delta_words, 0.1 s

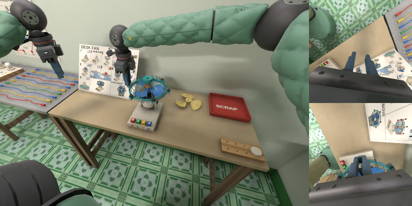R -135 337 557, 0 100 0, 28 0 96, 12. L -413 263 504, 0 100 0, -48 0 88, 28. Camera 509, 0 65 76, 100 0 0

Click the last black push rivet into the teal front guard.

R down 2 away 1 tipaway 0 open 15 L away 1 tipaway 0
